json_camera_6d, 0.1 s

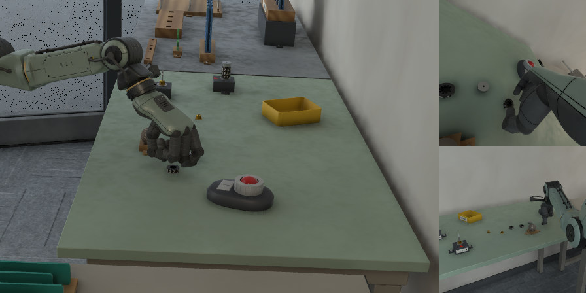R -101 40 1583, -4 93 37, 84 23 -50, 21, tips 22 28 129, 23 84 130, 8 52 89, -13 49 80. Camera 1416, 6 -92 -38
{"arm": {"position": [-0.101, 0.040, 1.583], "rotation": [0.547, -0.290, 0.785, 0.836, 0.230, -0.498], "gripper": 0.021, "thumb": [0.022, 0.028, 0.129], "index": [0.023, 0.084, 0.130], "middle": [0.008, 0.052, 0.089], "ring": [-0.013, 0.049, 0.080]}}

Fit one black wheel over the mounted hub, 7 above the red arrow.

{"arm": {"position": [-0.102, 0.050, 1.589], "rotation": [0.546, -0.287, 0.787, 0.836, 0.250, -0.488], "gripper": 0.021, "thumb": [0.022, 0.028, 0.129], "index": [0.023, 0.084, 0.130], "middle": [0.008, 0.052, 0.089], "ring": [-0.013, 0.049, 0.080]}}
